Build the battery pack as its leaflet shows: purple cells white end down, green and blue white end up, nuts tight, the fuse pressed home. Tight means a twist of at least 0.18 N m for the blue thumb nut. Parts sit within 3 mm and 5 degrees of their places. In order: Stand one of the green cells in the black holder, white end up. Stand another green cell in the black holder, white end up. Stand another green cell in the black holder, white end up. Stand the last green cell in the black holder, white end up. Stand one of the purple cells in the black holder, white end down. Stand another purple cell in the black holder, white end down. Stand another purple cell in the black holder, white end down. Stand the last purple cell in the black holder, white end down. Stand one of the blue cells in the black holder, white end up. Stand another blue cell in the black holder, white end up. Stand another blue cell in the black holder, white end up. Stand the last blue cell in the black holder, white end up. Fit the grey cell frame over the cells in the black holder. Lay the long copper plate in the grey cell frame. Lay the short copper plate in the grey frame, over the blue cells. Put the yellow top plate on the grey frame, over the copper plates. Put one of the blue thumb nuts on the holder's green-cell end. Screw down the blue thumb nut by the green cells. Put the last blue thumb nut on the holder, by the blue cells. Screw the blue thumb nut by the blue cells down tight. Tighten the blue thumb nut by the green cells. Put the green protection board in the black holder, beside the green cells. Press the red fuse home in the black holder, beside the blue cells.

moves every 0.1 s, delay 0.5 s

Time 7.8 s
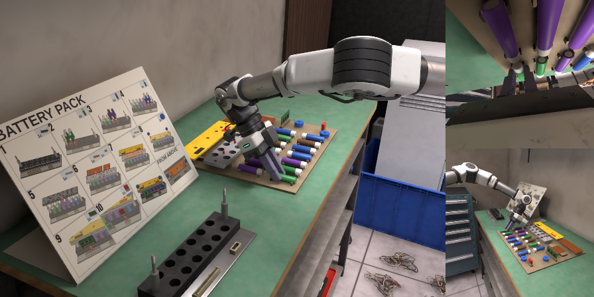C527 R535636477551582473546500589017e556552427

R500491500
R500486500
R500480500
R500475499501501500500
R499474495502502500500e506482493
R498477487504502501500e508481485
R495482475509504503500
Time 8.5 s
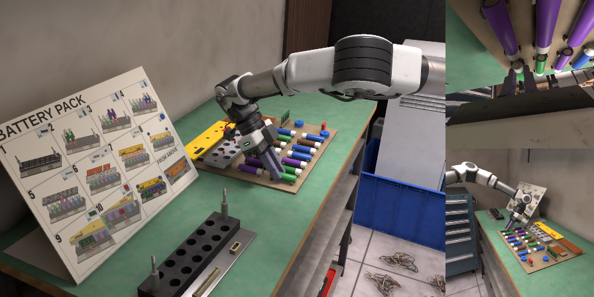C527 R535634477551582473547500589017e557551427

R492485463514507504500
R486487453517508507500e523492442
R481488448518509510500e527501436
R476489447517508513500e530504439
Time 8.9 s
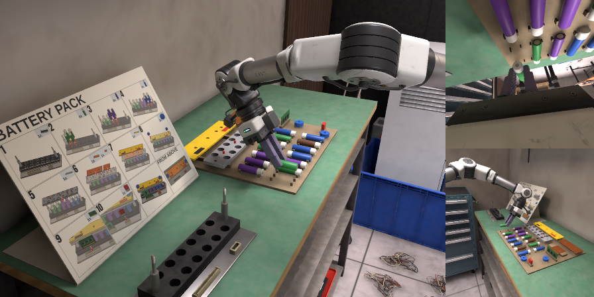C527 R535625476550583474548499588017e558545425

R473488449516508515500
R470488452513506516500
R468489454511504517500
R465490457510501519500
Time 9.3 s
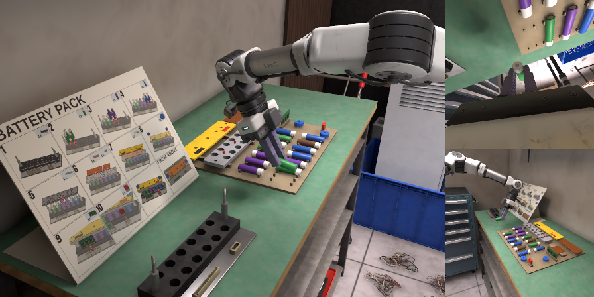C527 R531619462543589485555487582017e565539408

R465490459509499520500
R464489462507496521500
R464490463506494521500
R465491465506491521500
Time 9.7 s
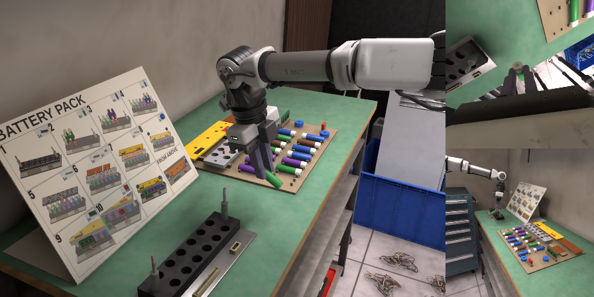C527 R521614442524597503567481572017e577540385

R466491465506489522500
R468491466506486522500
R470492466507484522500
R473493467508482522500
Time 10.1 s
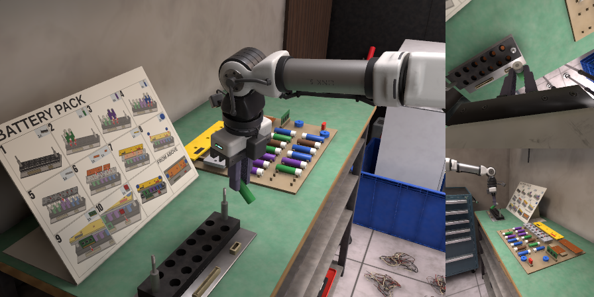C527 R506610425496599516570491570017e588542373

R477494467510480522500
R482496468511480522500
R487498471511482520500
R492504478510486515500
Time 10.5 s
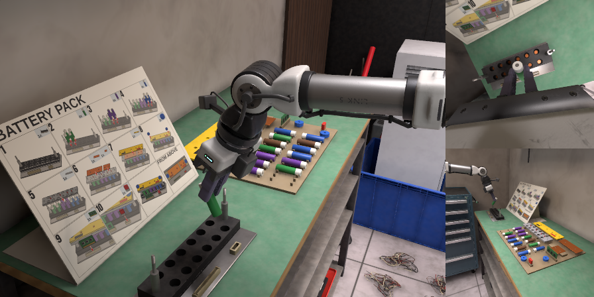C527 R492606411464591522560504580016e597546365

R496510485508490511500
R498514492505494506500e505512496
R500515497e501510498
R500510500501499501500e499508499
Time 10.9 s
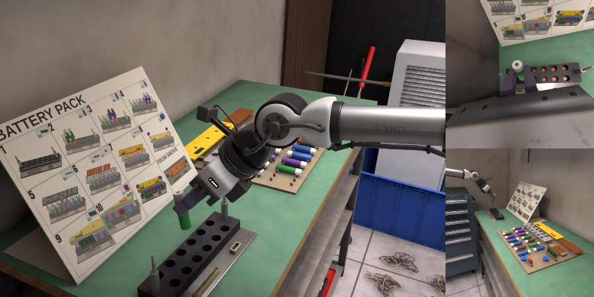C527 R481603397433572519534507594017e606550359

R500505500
R500502500500500500500
R500501500
hold
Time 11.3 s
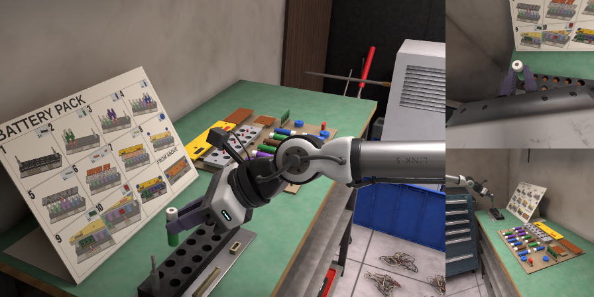C527 R479607390420558515518501598017e611555356

hold
hold
R499500500
R497500501
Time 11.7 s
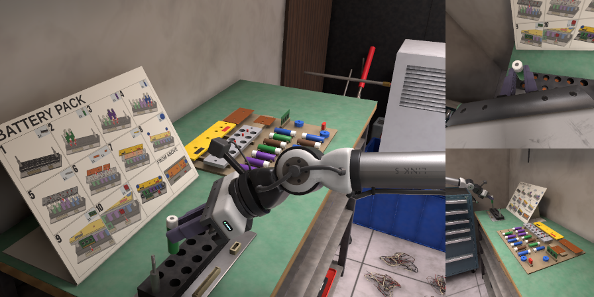C527 R479609390419557515518500598017e611557355

R494502503501500500500
R491506504
R489510504
R488512504
R490516503
R492520502
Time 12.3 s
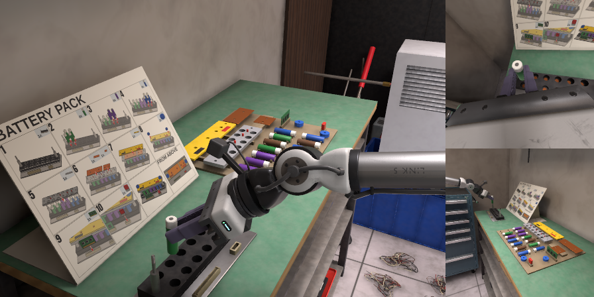C527 R479610390419557515518500598017e611557356

R495520500499500500500
R497517500
R499510500
R500505500
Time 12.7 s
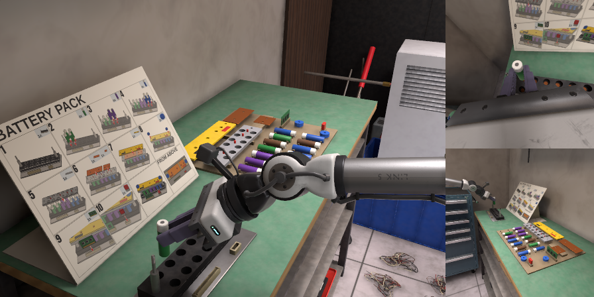C527 R474613392420558515518499598017e606560357

hold
R500501500
hold
hold
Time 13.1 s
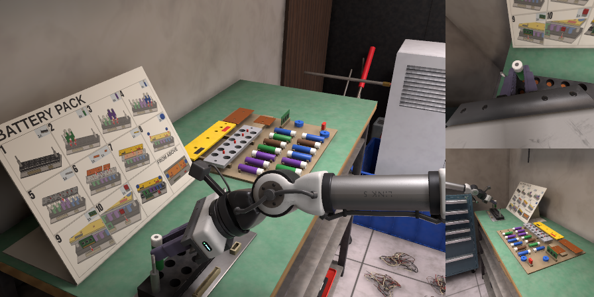C527 R472621393420558515518500598017e603566358

hold
R500500500
R499502500
R499504500
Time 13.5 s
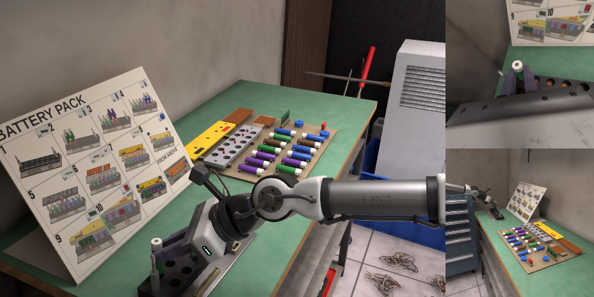C527 R472622393420558515518500598017e603567358

R500505500
R500505500
R500506500
R500506500
R500506500e500501500
R500506500
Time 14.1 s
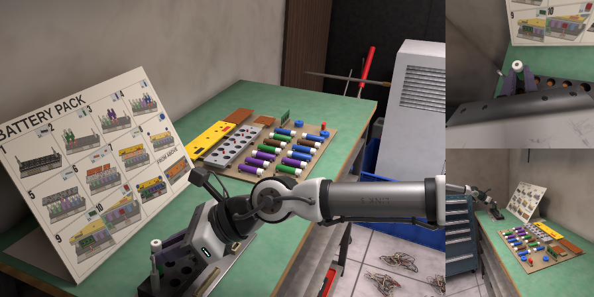C527 R472623393420558515518500598017e603567358

R500506500
R501506500
hold
R500502500
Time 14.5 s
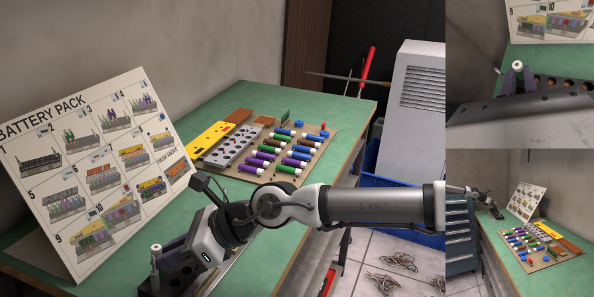C527 R472626393420558515518500598017e603569358

hold
hold
R500500500500500500510
R500500500500500500507
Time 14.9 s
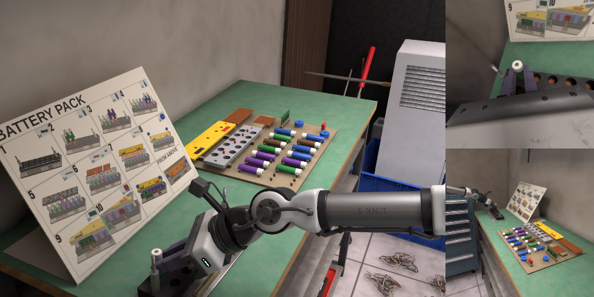C527 R472628393420558515518500598017e602570358

hold
hold
hold
hold
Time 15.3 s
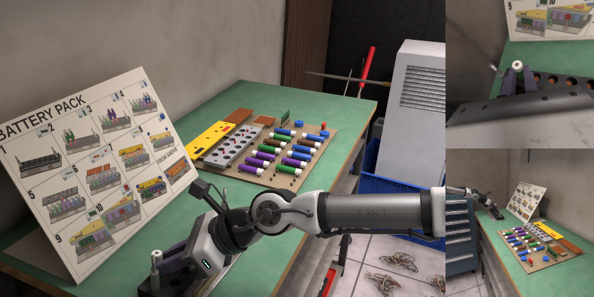C527 R472629393420558515518500598017e602571358

R501499500
R502496500
R503489499
R505482499
R507474499
R510469500499501500500e511476496
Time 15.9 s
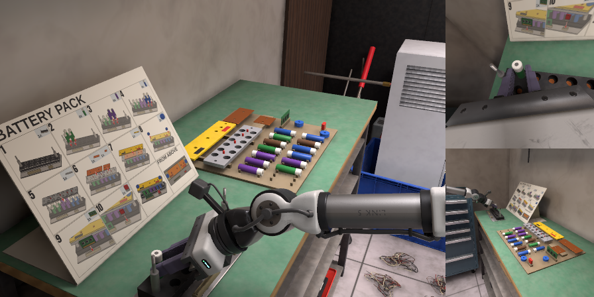C527 R472629393420558515518500598024e602571358

R512471504496503500500e511473497
R515477511491507500500e509472499
R521486521484514501500e510471500
R527494531476520501500
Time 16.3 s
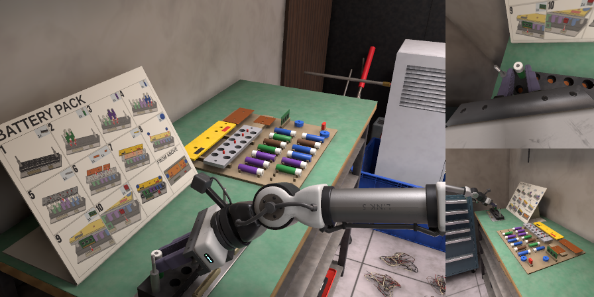C527 R473625392420558515518500598024e604568358

R532500541469527501500
R535503547464531502507
R536505549463534502500e500475507
R536506550463535502500e499488504
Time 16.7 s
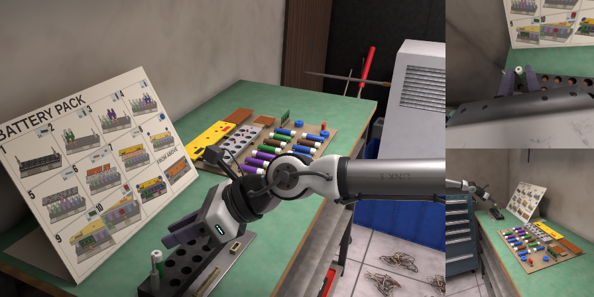C527 R478613394420558515523506597024e608558356

R536506550464536503500e496494504
R535507550464537504500e493497504
R534506550465538504500e489499505
R534507550466538504500e485501506
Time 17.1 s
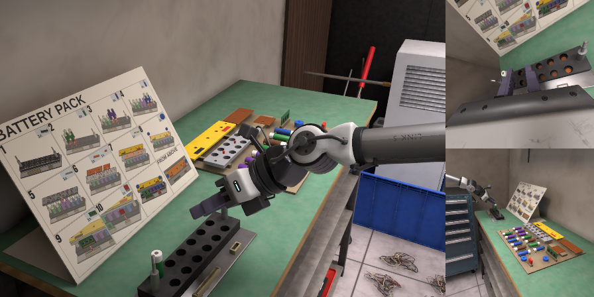C527 R491612409424563518553543573024e611545358

R534507549466538505500e481503508
R533507549467540505500e477501512
R533508550468540505500e473501515
R532509550469541506500e470503518
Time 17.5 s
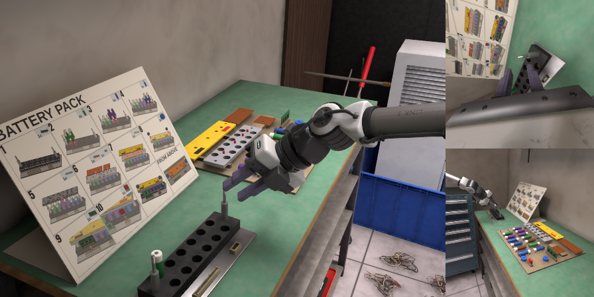C527 R506614429430569521571570509031e609542360

R533509550470542507500e467505522
R532508549471542507500e466500525
R530508546473539506500e465500528
R527509541477535506500e468495532
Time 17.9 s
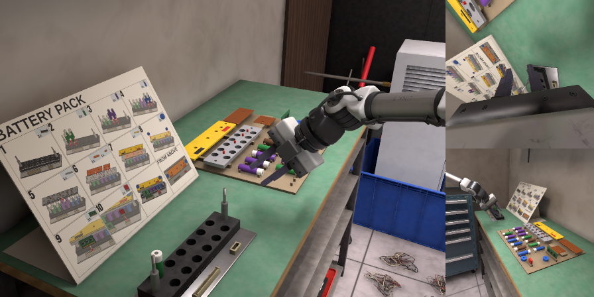C527 R520617449437574523551562440031e602542363

R521512532483528505500e475493529
R514515522488520503500e480496525
R507517512493510501500
R503516505497504501500
